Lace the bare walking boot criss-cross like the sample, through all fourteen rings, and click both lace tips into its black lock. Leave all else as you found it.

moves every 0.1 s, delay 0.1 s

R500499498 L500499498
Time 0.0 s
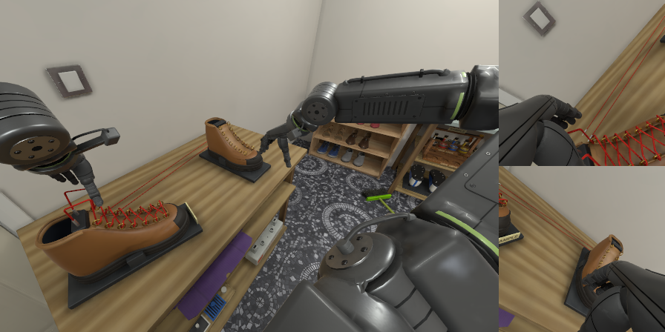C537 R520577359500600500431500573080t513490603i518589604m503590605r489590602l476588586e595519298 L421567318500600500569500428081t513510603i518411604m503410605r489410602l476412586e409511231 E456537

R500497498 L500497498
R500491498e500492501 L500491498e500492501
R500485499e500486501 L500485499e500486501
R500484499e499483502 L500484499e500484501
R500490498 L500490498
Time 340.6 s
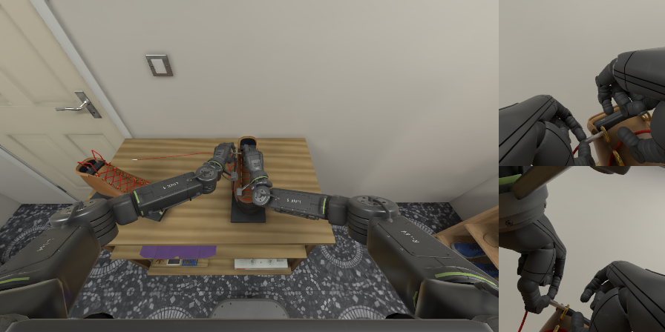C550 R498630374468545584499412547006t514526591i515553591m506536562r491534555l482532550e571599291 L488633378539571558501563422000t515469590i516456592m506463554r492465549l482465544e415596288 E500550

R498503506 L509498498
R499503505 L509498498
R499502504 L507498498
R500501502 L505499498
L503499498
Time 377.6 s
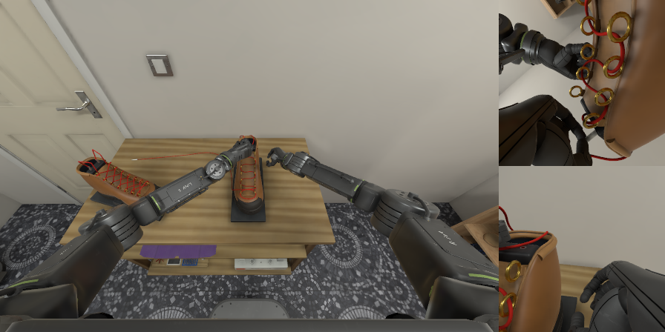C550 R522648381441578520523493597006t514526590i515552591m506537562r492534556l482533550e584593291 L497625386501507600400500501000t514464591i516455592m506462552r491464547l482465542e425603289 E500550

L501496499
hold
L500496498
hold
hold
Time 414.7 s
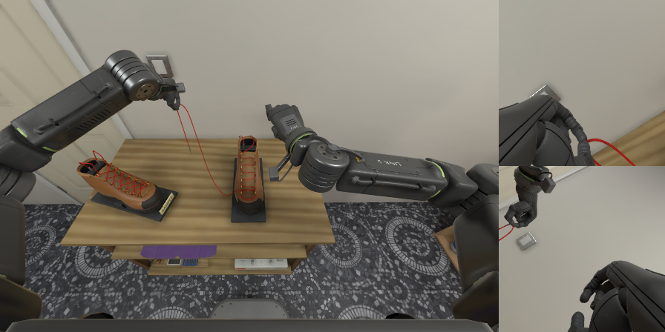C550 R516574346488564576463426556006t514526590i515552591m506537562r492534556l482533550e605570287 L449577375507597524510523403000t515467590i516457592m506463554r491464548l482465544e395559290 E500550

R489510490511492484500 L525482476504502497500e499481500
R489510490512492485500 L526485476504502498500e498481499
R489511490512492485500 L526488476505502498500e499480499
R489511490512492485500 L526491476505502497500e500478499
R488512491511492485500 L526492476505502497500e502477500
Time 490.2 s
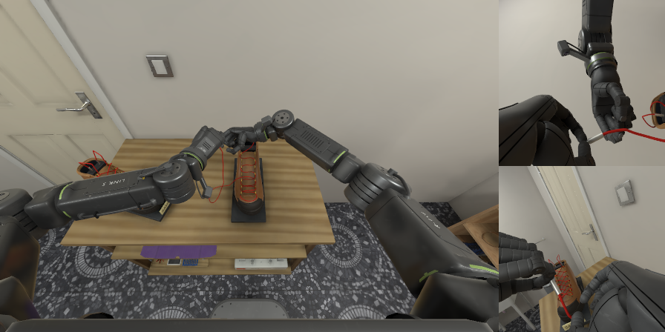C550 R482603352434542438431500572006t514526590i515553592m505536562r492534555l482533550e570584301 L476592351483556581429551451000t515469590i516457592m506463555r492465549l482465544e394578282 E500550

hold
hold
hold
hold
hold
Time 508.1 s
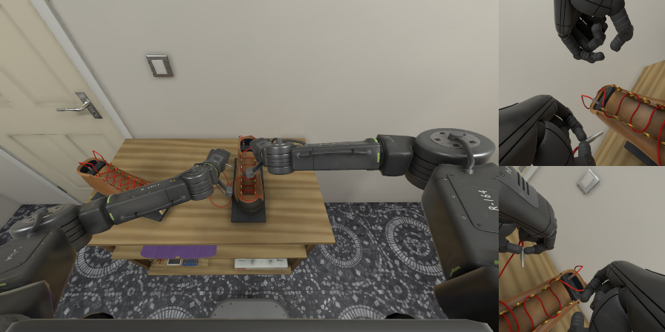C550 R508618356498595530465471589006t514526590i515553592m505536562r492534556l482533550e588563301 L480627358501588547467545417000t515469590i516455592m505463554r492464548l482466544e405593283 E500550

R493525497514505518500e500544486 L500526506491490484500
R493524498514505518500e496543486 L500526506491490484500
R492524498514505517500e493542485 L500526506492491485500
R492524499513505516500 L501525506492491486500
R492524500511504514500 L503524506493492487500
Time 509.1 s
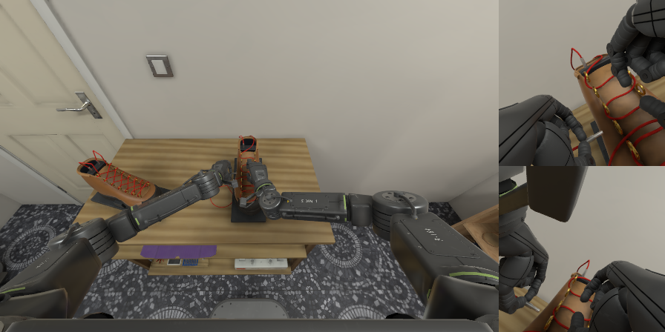C550 R500639359467572561497435576006t514526590i515553592m505536562r492534556l482533550e581595291 L484648363528592529504529404000t515469590i516455592m505463554r492464548l482466544e414604280 E500550

R496508504e490501503 L507502500
hold
hold
hold
hold
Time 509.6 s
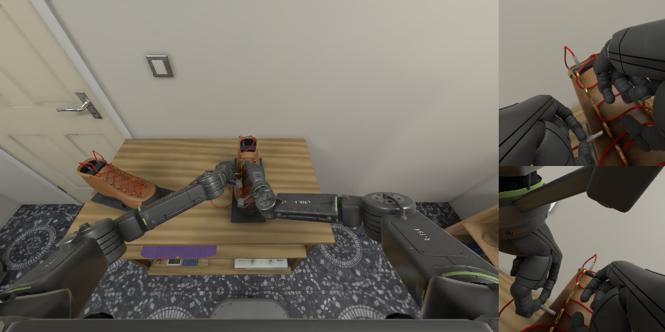C550 R499643361467572561497434575006t514526590i515553592m505536562r492534556l482533550e578596291 L487650364529591529506528404000t515469590i516455592m505463554r492464548l482466544e417605281 E500550

hold
R500499499
hold
R499499499
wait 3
R500501500500500501500 L501498499
R500503501500499502500 L502497498
R499505502500499503500 L504497498
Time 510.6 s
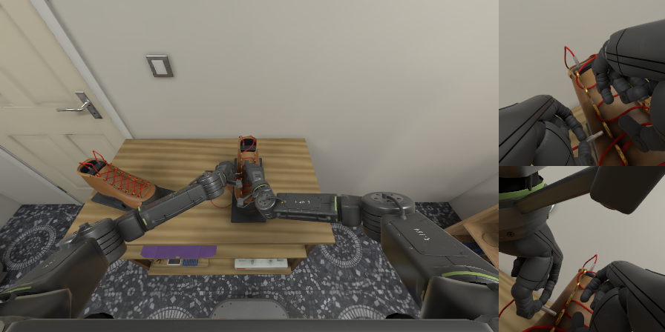C550 R498643361467572561497435576006t514526590i515553592m505536562r492534556l482533550e578596291 L487650364529591529506528404000t515469590i516455592m505463554r492464548l482466544e417605281 E500550

R499506502500499503500 L506497497
R498507503500499504500 L508497498
R498507503500498504500 L509498498
R498507503500498504500 L509498498e506499506
R498506502500498503500 L509499498
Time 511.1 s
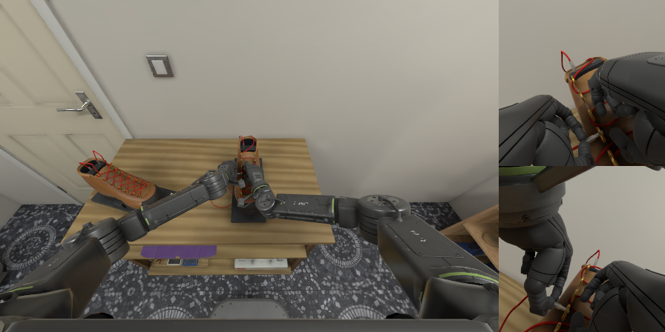C550 R497646363462570560499435576006t514526590i515553592m505536562r492534556l482533550e576598290 L489649363529591529506528404000t515469590i516455592m505463554r492464548l482466544e419606281 E500550

R499504501500499503500 L507498499
R499502501 L505499499
R500501500
hold
hold
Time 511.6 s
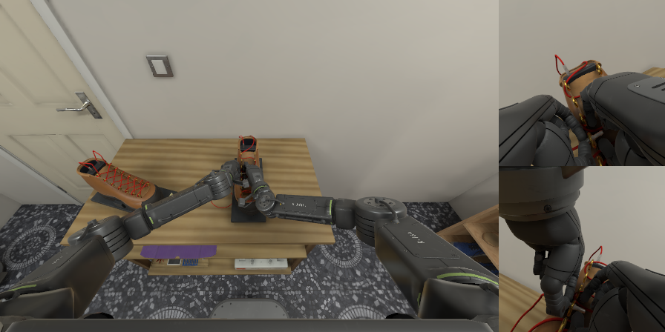C550 R497648364459569560500435576006t514526590i515553592m505536562r492534556l482533550e574599290 L492649363529591529506528404000t515469590i516455592m505463554r492464548l482466544e421605282 E500550

hold
Rt500504500i500495500
hold
Rt500504500i500495500
Ri501495500
Rt500502500i501495500
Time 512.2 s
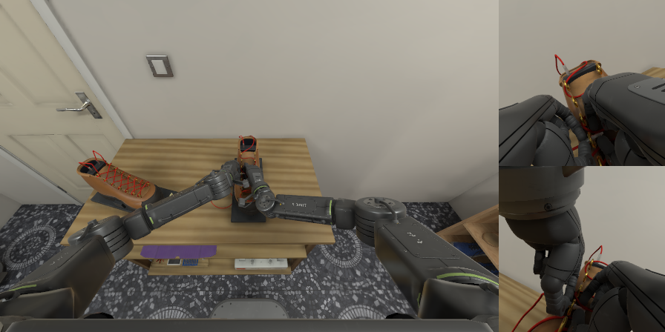C550 R497648364459569560500435576000t515530590i515548592m505536562r492534556l482533550e575599290 L492649363529591529506528404000t515469590i516455592m505463554r492464548l482466544e421605282 E500550

Rt500503500i501495500
Rt500503500i501495499
Rt500499500i500495499
Rt500501499i500498498
Rt501504498i501495497m500500499r500500499l500500499
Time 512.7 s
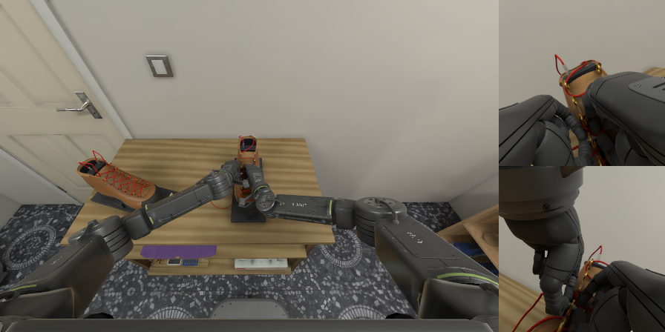C550 R497648364459569560500435576000t514530591i516544593m505536562r492534556l482533550e575599290 L492649363529591529506528404000t515469590i516455592m505463554r492464548l482466544e420605282 E500550

Rt501506497m500500497r500500497l500500498
Ri501495497l501500498
Rm500500497l501500498
Rm500500497r500500498l501500498
Rr500500498l500500498
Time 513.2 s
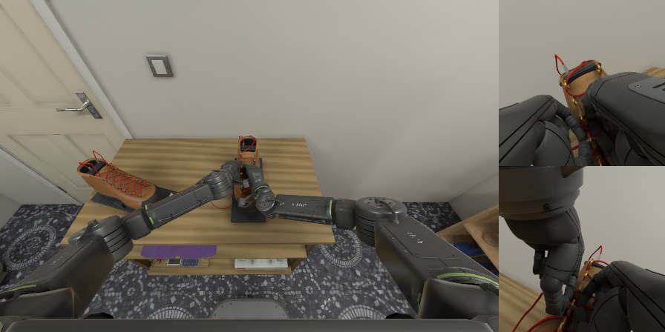C550 R497648364459569560500435576000t515532590i516543592m505536559r492534553l483533548e575599290 L492649363529591529506528404000t515469590i516455592m505463554r492464548l482466544e420605282 E500550

Rm500500497r500500498l500500498
Rr500500498l500500498
hold
Rm500501499r500501498l500501499 Lt500497499l500500501
Lt500500499i500499499m500500503r500500501
Lt500504500i499494500m500500505r500502505l501501504
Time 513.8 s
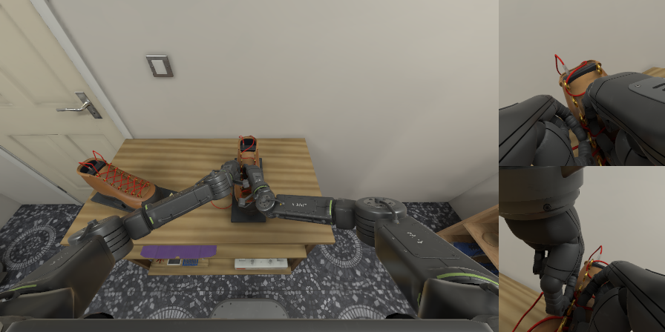C550 R497648364459569560500435576000t515532590i516543592m505537555r492534550l482533545e575599290 L492649363529591529506528404000t515469590i516455592m505463554r492464548l482466544e420605282 E500550

Lt500505500i499492500m500500505r500501504l500501503
Lm500500505
Rt500504498i500496498r499501499 Li499497500m500500502r500500502l500500501
Rt500503499i500497499m500500501r500501500 Lm500500502l500500501
Rr500500501l500500501 Lr500500502l500500501
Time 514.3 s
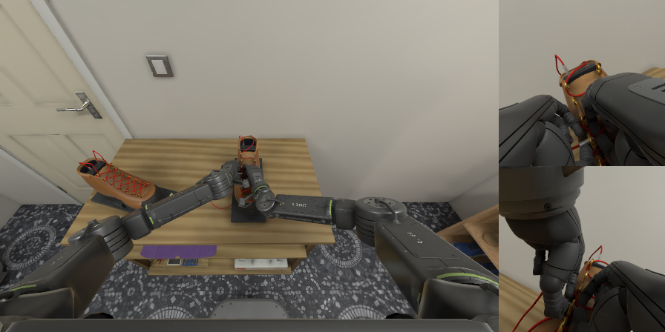C550 R497648364459569560500435576000t515531590i516543592m505537554r492535549l482534544e575599290 L492649363529591529506528404005t515473590i515447592m505463561r492466553l481467547e420605282 E500550

Rm500500502r500500502 Lr500500502l500500501
Ll501500501
Ll501501502
Ll500500501
Ll500500501
hold
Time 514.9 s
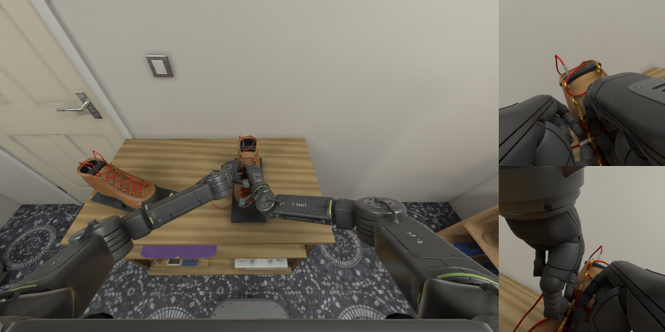C550 R497648364459569560500435576000t515531591i516543592m505537556r492535550l482534545e575599290 L492649363529591529506528404006t515474590i515447592m505463562r492466555l482467550e421605282 E500550

R501499499500501499500 L499498498
R503498499501502497500 L498495498
R505497498501504495500 L496492497498500500500
R507497498500507493500 L494488498495500500500
R508497498500507492500 L493487499491500500500
R508497498500507493500 L492486500487500500500
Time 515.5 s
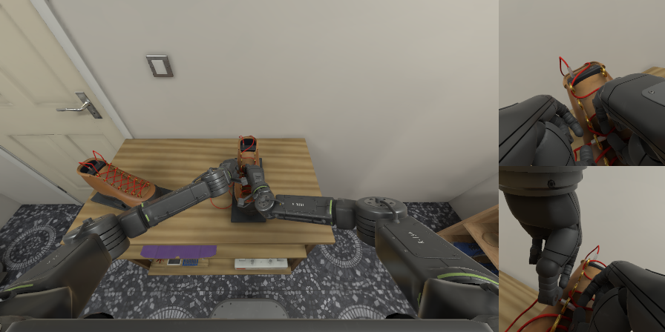C550 R499648363467571562501434575000t515531591i516543592m505537556r492535550l482534545e575599290 L490646363529592526506525403006t515474590i515447592m505463562r492466555l482467550e419604283 E500550

R508497498500505494500 L493488500486500500500
R509497498 L494490500488500500500
R508496499501502498500e504496502 L496494500492500500500
R506497498
R504498499 L500498499
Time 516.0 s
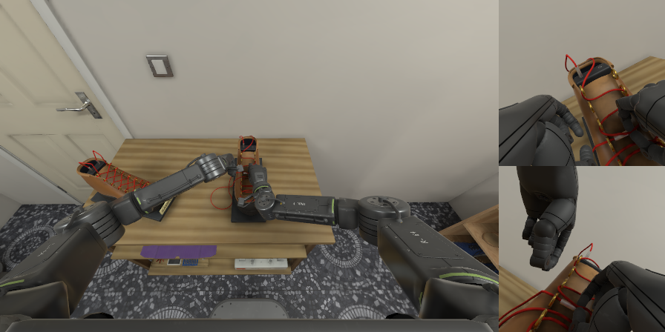C550 R503647363476573564500434575000t515531591i516543592m505537556r492535550l482534545e576598290 L488642362529595510506508401006t515474590i515447592m505463562r492466555l482467550e417598287 E500550

hold
hold
hold
R502498498500499499500 L498497498
R504498498499498498500 L496495497500500498500
R507497497499498496500 L494493496
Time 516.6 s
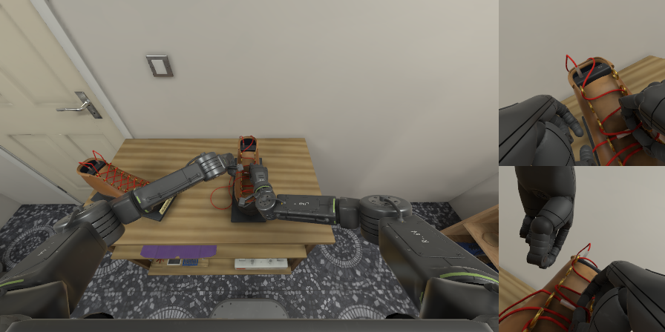C550 R504646363476573564500434575000t515531591i516543592m505537556r492535550l482534545e577598290 L488641362529595509506508400006t515474590i515447592m505463562r492466555l482467550e417598288 E500550

R507496497499498495500 L493492495500500497500
R507495496499500493500 L492491495500501496500
R508495496499502492500 L491490495500501496500
R508494496499504491500 L492488495500501496500
R506492495499505490500 L492487495499502496500
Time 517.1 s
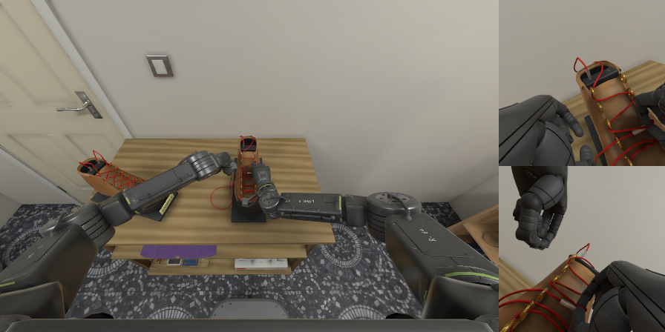C550 R507645362482576563494436576000t515531591i516543592m505537556r492535550l482534545e580595291 L485638361533594509505507400006t515474590i515447592m505463562r492466555l482467550e412596286 E500550

R506490495499506488500 L492486496499503495500e486489498
R505488494499506486500 L491485497499503494500
R507485495498506484500e496488509 L493483497498505494500
R509481495497505483500e499485510 L495482498497507494500
R515476498496501484500e508479510 L496481499497509494500
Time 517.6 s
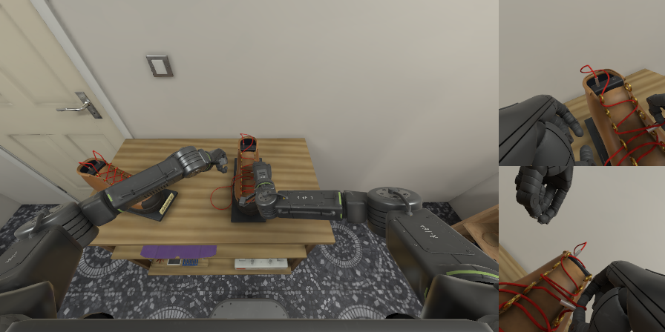C550 R510641360502579562489439578000t515531591i516543592m505537556r492535550l482534545e580593293 L481632359541591506502505400006t515474590i515447592m505463562r492466555l482467550e406592284 E500550

R520473502495497485500e518474508 L496480499497509493500
R527469507494491487500e529466504 L496479499496509493500
R532465511494487490500i501497498l500500501e538461499 L497479499496510493500
R538463514495485493500e544459492 L499479499496511493500
R543461516497485496500t500505498i500496497e544459487 L500479499496511493500
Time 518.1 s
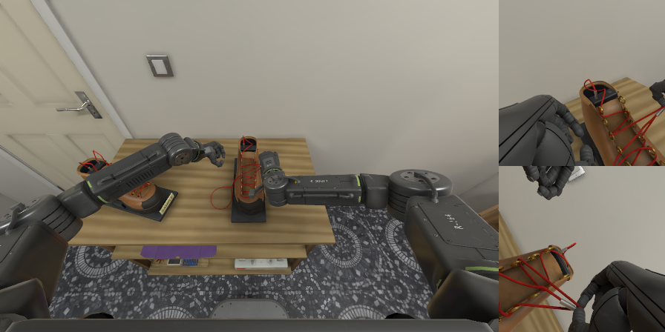C550 R520629361516581556470450581000t515531591i516544593m505537556r492535550l482534546e589580295 L479623359550587494488500401006t515474590i515447592m505463562r492466555l482467550e401586284 E500550

R547463517499485499500i500497498l501500500e544462480 L501479499496510493500
R548464518501486501500m500500499r500500499l501500499e541466476 L501480499496510493500
R549464518502488502500t501504498i501496498 L504482500496510492500
R550464518502489502500m500500498r500500498l500500498 L507484500496510492500
R550463516502491502500 L511485500496509492500
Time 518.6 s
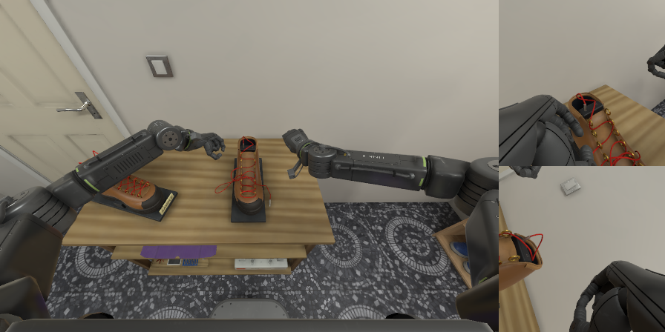C550 R539613370505582558451452573000t514533590i516542591m505537556r492535550l482534545e608564286 L479614359557580480472496404006t515474590i515447592m505463562r492466555l482467550e400582287 E500550

R550462514501493502500r500501499 L513486499496509492500
R550461512501496501500t500502499i500498499m500500501 L515487499496509491500
R550461510r500500501l500500501 L516488499496509491500
R549461509m500500502r500499502 L517488500496509491500
R549461509l500500502 L518488500496509491500
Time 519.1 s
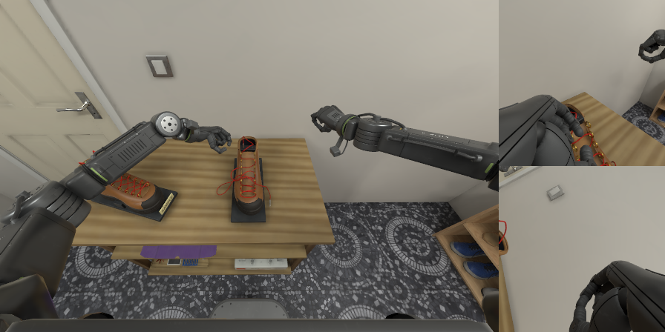C550 R562596376498581559445450567000t514533590i516542591m505537555r492536549l482534544e617552276 L485608359563570467458495410006t515474590i515447592m505463562r492466555l482467550e405583291 E500550

R549461509500500500500i500498499 L519489499496509491500
R548461509 L518489499496509491500
R545462508i500499499 L517490499496508492500
R542464507e492468498 L515490500497507493500
R542467507e496484497 L514491499497507493500
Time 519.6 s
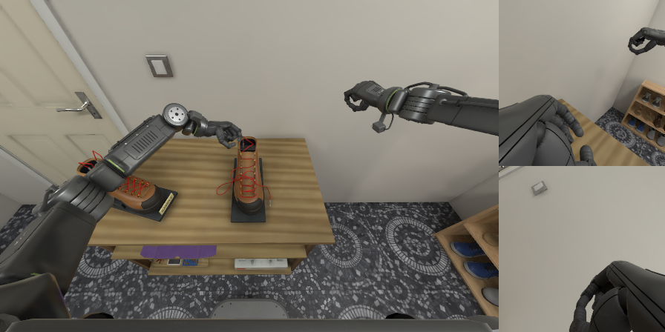C550 R583580380497580559445449566000t514533590i516542592m506537556r492535550l482534546e617532271 L494603359566559453445495417006t515474590i515447592m505463562r492466555l482467550e414585295 E500550

R545468507e498494499 L515491499497508493500
R550469508500500501500e498500503 L516491499497508493500
R553470509500500502500e498508507 L516491500497507493500
R552475509501500503500e498516512 L514491500497506493500
R548481508501500503500e496520517 L511493499497505494500
